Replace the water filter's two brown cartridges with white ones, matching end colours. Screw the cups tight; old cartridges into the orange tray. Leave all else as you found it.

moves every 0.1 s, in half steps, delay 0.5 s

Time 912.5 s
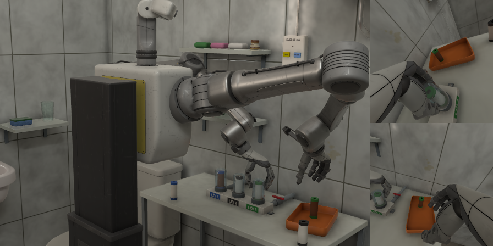C511 R604616612479592532579497561058t513514634i525588635m506588635r489588632e593519511 L577645677500600500400500505042t514478634i525420635m505420636r489426631e507534721

L497498492500532500500t503455482m502513496
L497498490499522502500t503455482
Lt503456482i499531491
Lt503456482m501511496
Lt503456482
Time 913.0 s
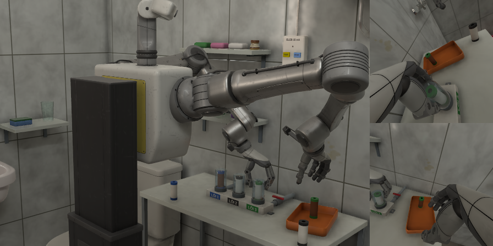C511 R604616612479592532579497561058t513514634i525588635m506588635r489588632e593519511 L577645678500600500405500530041t514478634i524419636m505423635r489427631e510527716

L495498487498506499500t502456482
L495498487498516499500t502456482
L495498487499528502500t502457482
L495498485499534502500t502457483i499532490
L493498484499532502500t501458483e520498467
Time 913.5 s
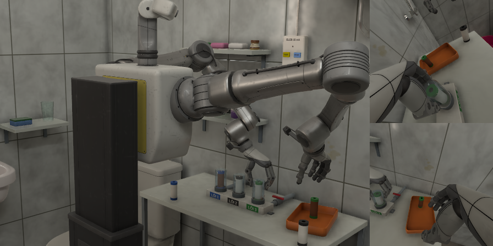C511 R604616612479592532579497561058t513514634i525588635m506588635r489588632e592519511 L577645679500600500408500540039t514477634i523418636m505424635r489427631e515521708

Lt505457483i501530492m501511496e512504481
L492498484497512501500t505457483
Lt505457483
Lt505458483i501531491
L490498481499506502500t503467489i500524494m501508497
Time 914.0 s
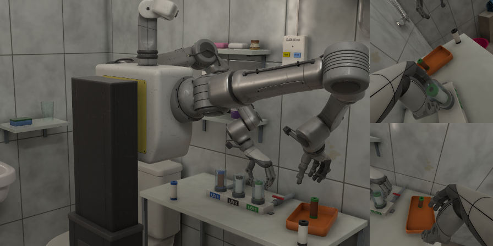C511 R604617612479592532579497561058t513514634i525588635m506588635r489588632e592519511 L578645679500600501416500554038t514476633i521418636m505425635r489427631e518519703

Lt501488498i500508499m501503499
L490496481t500501500i500499500m500499500
Lr500499500
L493496486t500499499i501499500m500499500r500498500
L496496494t500498499i500499500
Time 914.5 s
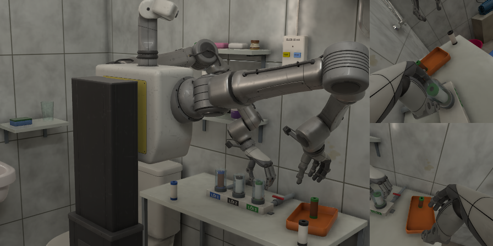C511 R604616612479592532579497561058t513514634i525588635m506588635r489588632e592519510 L578645679500600500418500558037t514475633i522417636m504425635r489427631e519519702

L498494495t500500499i500497500m501499499r500496500
L498482495t499504500i501494500m502496499r500492500
L497464497t499508500i502491500m502492499r500487500
L497440501t498512500i502490499m503487499r500486500
L493426508t498511500i502490499m501488500r500487500
